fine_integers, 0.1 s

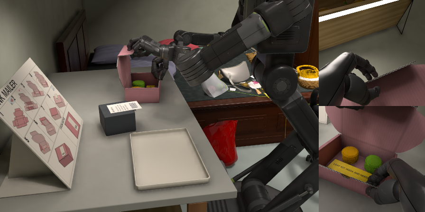R 420 -227 859, 3 42 -91, 100 1 4, 0, tips 15 42 124, 22 53 125, 7 53 125, -10 43 56, -22 42 51. L 529 -144 1008, 82 -33 -47, -50 0 -86, 20, tips 15 -29 124, 24 -63 126, 6 -65 125, -10 -42 59, -22 -40 53. Base. Camera 354 1215 1333, 5 -92 -40, -100 -4 -3
42006,-22709,85874,-19831,-20110,-4722,0,1523,4186,12359,2193,5350,12500,694,5311,12497,-996,4290,5574,-2206,4232,5066,52863,-14424,100775,-14925,18094,-12334,1992,1545,-2894,12365,2384,-6302,12600,564,-6470,12518,-994,-4171,5852,-2174,-4000,5303,0,0,0

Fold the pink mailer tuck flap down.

41623,-22697,84777,-19809,-19939,-4511,0,1902,7579,10460,1958,3624,11654,440,3621,11477,-989,4308,5517,-2172,4234,5071,53006,-14552,98382,-14657,17927,-12439,3392,1545,-2594,12365,2284,-7802,12200,665,-7270,12418,-994,-4171,6252,-2086,-3916,5666,5,-3,0
